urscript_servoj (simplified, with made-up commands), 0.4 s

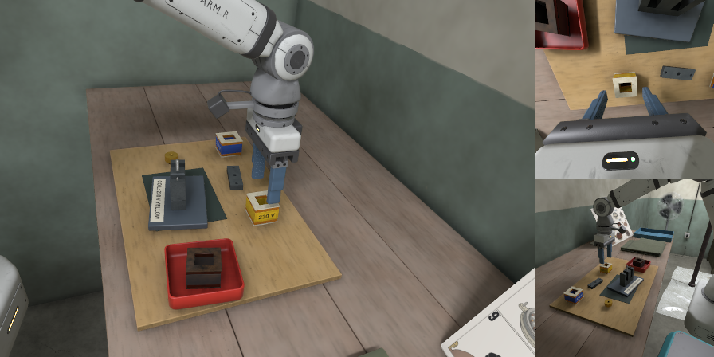R joints -23 26 93 0 61 11, 568 213 922, 0 0 -100, -20 98 0, 64. Torso joints 378. Camera 438 -328 1305, 20 81 -56, 98 -17 10
servoj([-0.3990, 0.4514, 1.6248, -0.0022, 1.0663, 0.1992])
rq_move(108)
set_torso([0.378])

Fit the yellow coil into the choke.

servoj([-0.3999, 0.4534, 1.6308, -0.0027, 1.0580, 0.2025])
